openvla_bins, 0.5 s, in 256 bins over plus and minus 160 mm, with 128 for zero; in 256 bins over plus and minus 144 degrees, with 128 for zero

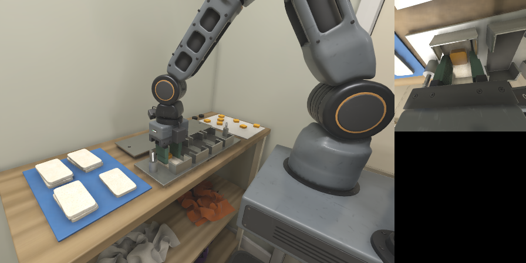R -81 67 525, -7 92 39, 65 -25 72, 36. Base. Camera 1164, 7 -92 -38

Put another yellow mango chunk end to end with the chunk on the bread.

141 77 140 128 129 129 110 128 128 128
